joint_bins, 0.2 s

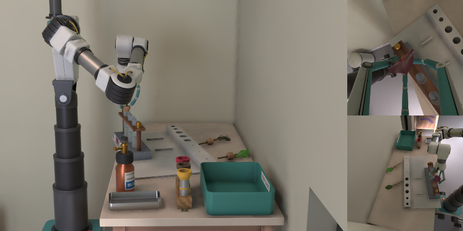R joints 52 37 -61 134 -107 97 -43, 270 -4 207, -3 27 -96, 63 -74 -23, 47, tips 0 -30 200, 26 15 199, -26 15 200. Torso joints 475. Base. Camera 442 -2296 705, 2 97 -24, 100 -2 0

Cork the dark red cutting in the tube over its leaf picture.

151 104 105 116 130 144 161 69 128 128 128 128 128 128 128 128 128 129 128 128 128
